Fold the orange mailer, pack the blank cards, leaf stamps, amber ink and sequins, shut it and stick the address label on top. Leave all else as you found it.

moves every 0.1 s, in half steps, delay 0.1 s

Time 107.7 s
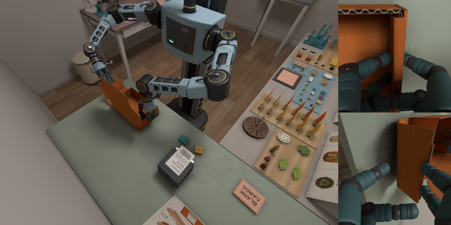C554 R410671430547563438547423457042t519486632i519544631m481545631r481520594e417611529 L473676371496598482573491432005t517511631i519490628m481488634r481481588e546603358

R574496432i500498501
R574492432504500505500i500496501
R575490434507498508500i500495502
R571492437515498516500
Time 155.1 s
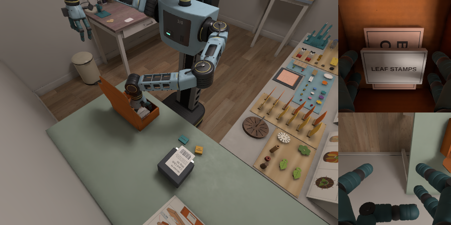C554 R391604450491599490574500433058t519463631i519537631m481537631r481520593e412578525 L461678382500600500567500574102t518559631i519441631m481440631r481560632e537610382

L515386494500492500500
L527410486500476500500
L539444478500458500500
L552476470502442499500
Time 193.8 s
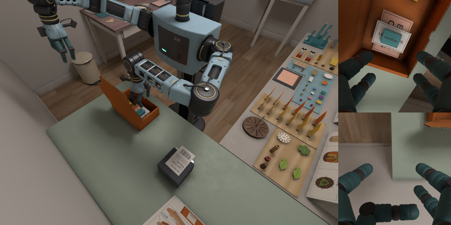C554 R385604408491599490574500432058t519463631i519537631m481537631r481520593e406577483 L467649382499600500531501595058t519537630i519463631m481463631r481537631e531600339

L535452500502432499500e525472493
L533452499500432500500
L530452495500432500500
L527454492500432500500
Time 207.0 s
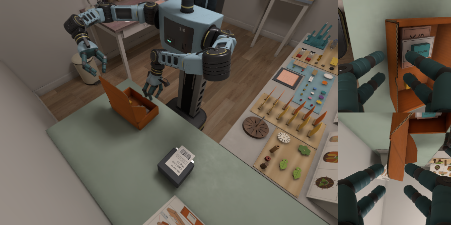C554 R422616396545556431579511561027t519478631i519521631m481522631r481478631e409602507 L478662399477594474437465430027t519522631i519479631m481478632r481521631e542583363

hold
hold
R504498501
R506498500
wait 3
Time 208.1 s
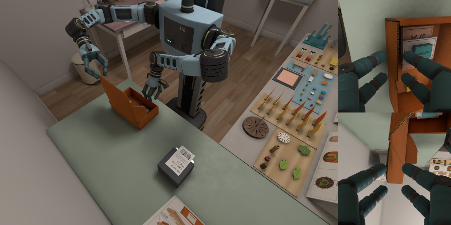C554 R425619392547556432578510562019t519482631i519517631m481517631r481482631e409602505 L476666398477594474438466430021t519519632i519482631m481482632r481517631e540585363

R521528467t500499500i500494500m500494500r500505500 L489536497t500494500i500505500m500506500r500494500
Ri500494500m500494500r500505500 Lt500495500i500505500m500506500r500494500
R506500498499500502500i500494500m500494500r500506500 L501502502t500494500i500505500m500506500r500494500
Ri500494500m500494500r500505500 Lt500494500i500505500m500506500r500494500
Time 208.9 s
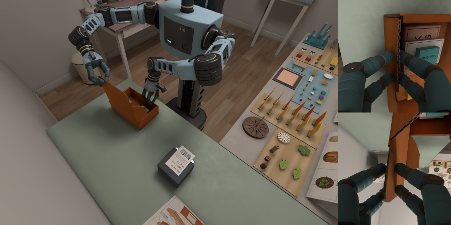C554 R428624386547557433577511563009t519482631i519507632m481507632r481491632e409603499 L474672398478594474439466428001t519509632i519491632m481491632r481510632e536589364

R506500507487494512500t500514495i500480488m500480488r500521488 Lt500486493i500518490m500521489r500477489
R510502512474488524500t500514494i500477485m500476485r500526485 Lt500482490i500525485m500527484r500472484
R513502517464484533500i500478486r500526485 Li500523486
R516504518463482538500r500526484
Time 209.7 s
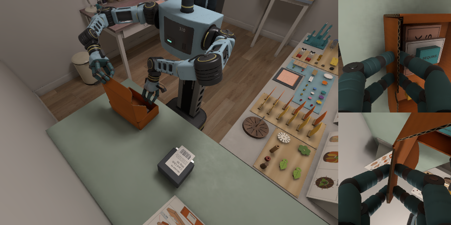C554 R431625390542548423557553563000t519491628i519505630m481503630r481490632e409607508 L474672398478594474439466428000t519507630i519493630m481494631r481507631e536589364

R510514514466486547500
R510516512468486547500i500476484
R509518510470488548500
R507518508471490550500
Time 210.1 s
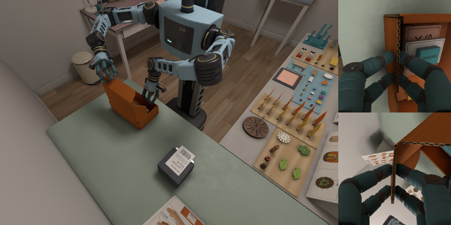C554 R433628392536542417534577554000t519492628i519505630m481503630r481490631e410610514 L474672398478594474439466428000t519507630i519493630m481494631r481507631e536589364

R507520508471492550500t500506497
R507520508471494550500
R504520507471496550500m500480487
R503520503472498552500i500475484
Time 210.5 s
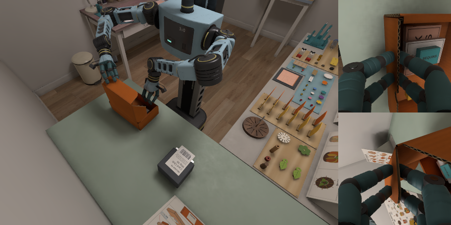C554 R433631393529536411508592540000t519492628i519505630m481504630r481490631e411611518 L473672397478594474439466428000t519507631i519493630m481493631r481507631e536589363

R502520501469500551500
R502520501468500547500t500505498i500476485r500526486
R502518499463500544500i500475483m500478486
R501518498460500541500
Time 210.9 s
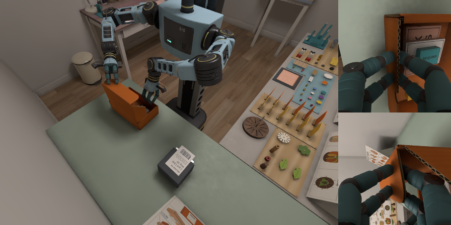C554 R433634393521525405480596521000t519492627i519506631m481504630r481491630e412614521 L473672398478594474439466428000t519507631i519493630m481493631r481507631e536589363

R499520496457502540500
R498520499461502537500
R496514499472502527500
R498506499486502515500
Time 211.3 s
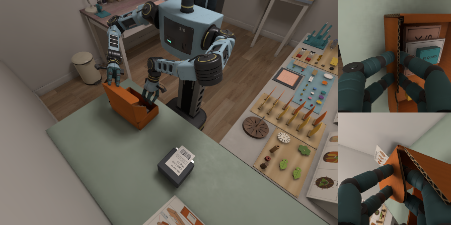C554 R433637393517506402459591498000t519492627i519505631m481504630r481491630e416627523 L474672397478594474439466428000t519507631i519493630m481493631r481507631e537589363

Ri500474483
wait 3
Rm500477485
R500498500t500504499 L504498501
hold
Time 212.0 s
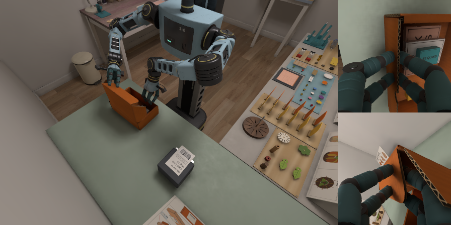C554 R433638392517502401457590495000t519492627i519505631m481504630r481491630e418630523 L473672397478594474439466428000t519507631i519493630m481493631r481507631e536589363

hold
hold
R502490501519502486500t500502499i500486492m500488493r500513494 Lt500492496i500512494m500513493r500486493
R505480503536500473500t500500499i500499500m500499500r500499500 Lt500499500i500499500m500501500r500501500
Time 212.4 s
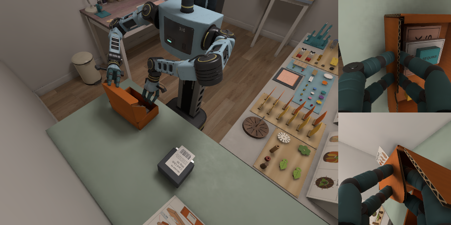C554 R433638392517502401457590495000t519492628i519505631m481504630r481491630e418630523 L474672398478594474439466428000t519507631i519493630m481493631r481507631e537589363

R506474505549500461500t500498500i500502500m500502500r500498500 Lt500502500i500498500m500498500r500502500
R502474506551500454500t500496501i500504500m500504500r500496500e466392485 Lt500504500i500496500m500496500r500504500
R499476504547502449500t500488502i500515499m500517500r500490500e479420485 Lt500510499i500490500m500489499r500511499
R501474502544500445500t500475503i500528499m500528500r500476499 L504490501t500524499i500477500m500476499r500524498
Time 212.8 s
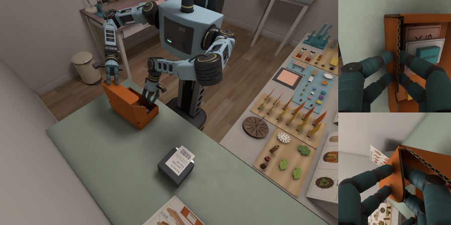C554 R433635393520522404477596517003t519490628i519508631m481506631r481487631e412615521 L474672398478594474439466428003t519510631i519491630m481491631r481510632e536589363

R502472499539500443500t500469503i500532500m500533501r500465498 L512456505500502500500t500531500i500468501m500468500r500531499
R499470504536502444500t500478502m500525500r500469498 L523416506501506502500
R489460532528502454500t500489500r500486500 L534396482505522509500i500484500
R472454562520502469500r500499500 L539396449507538517500e650468473
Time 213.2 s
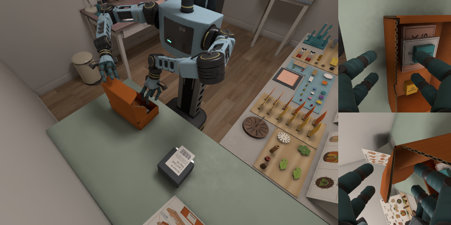C554 R432631393529537412509591541061t519460632i519537631m481537632r481457630e410608518 L475665398477594474439465429059t519539631i519464632m481464632r481537631e539586363

R454462576515488487500r500505501 L540404422510548520500
R439480570515472500500 L539406412511552522500
R425504549513452509500 L538410408511552522500
R423522529514440513500 L533412405509552522500
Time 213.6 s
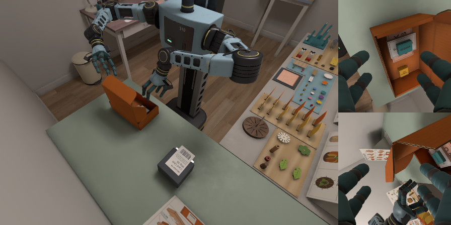C554 R425625405539543418518583552069t519457631i519543631m481543631r481456631e412606526 L481647387462592487426462444070t519543631i519457631m481457631r481543631e569583359

R442530502513434515500 L528414404509554522500
R469534480515434516500 L523420408509556522500
R496534457516434518500 L507442423509558524500
R510534447514438519500 L486468439510560526500
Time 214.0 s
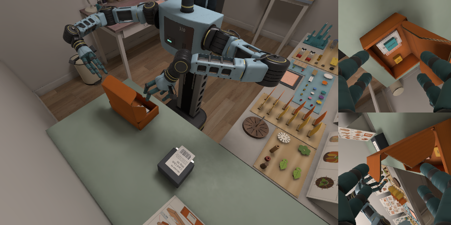C554 R415629408562553441490579560069t519457631i519543631m481543631r481457631e409609511 L486632371449586508417454467070t519543631i519457631m481457631r481543631e591589363

R513524459510456514500 L466494456510562526500
L453508466510562526500
L445518476510562526500
L440522480510562526500
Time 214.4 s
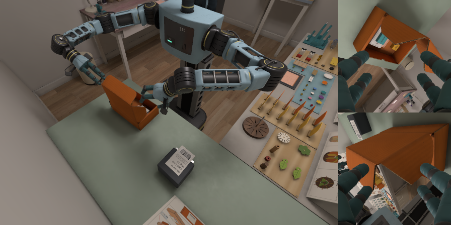C554 R416634400571561465466573559069t519457631i519543631m481543631r481457631e411608489 L482629362444576534418443495070t519543631i519457631m481457631r481543631e587592361

L436526481510562526500e385528477
R501500502500500500500 L438526481512558526500e377530486
L457520488508540519500e407518494
Le449512498
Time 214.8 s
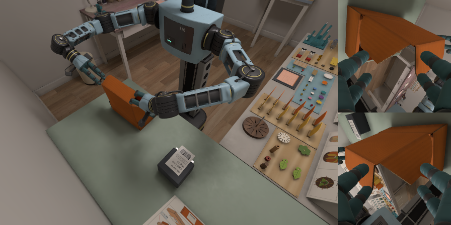C554 R416634401571562465466573559069t519457631i519543631m481543631r481457631e411608489 L471633358452564559431430519070t519543631i519457631m481457631r481543631e568597357

Re500496494 L496500501
hold
hold
L502502499500500500500
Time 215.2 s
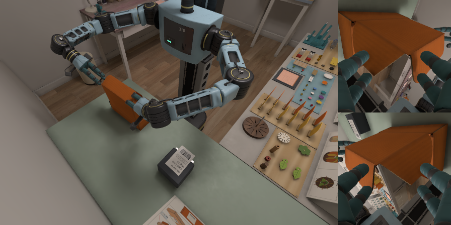C554 R416634401571561465466573559069t519457631i519543631m481543631r481457631e411607489 L468633358454561564436427524070t519543631i519457631m481457631r481543631e563598356

hold
R502500501
R506500500 L500498506
R519504488500498500500 L487504518
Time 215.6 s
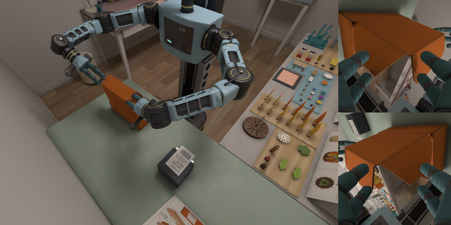C554 R416634401571561465466573559069t519457631i519543631m481543631r481457631e411607489 L468634357454561564436427524070t519543631i519457631m481457631r481543631e562598356

R536510473 L472510531498498501500
R546520466498498501500 L462522540499498502500
R547530469495500504500 L464530542495498506500
R545536489487500512500m500499500 L483534542485500513500
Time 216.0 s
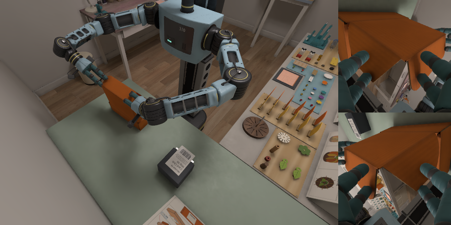C554 R421636397571561466465573559069t519457631i519543631m481544631r481457631e411608486 L464636362454562564436427524070t519543631i519457631m481456631r481543631e560598356

R544536508475500522500 L504534543475500522500m500501500
R541534526467500529500m500497500 L520530546465500529500
R539532534460500533500t500506500i500494500m500494500r500506500 L526528547462500534500i500505501m500502500r500499501
R538530537458498533500t500509500i500489500m500490500r500509500 L527526544460500535500i500507501r500497501
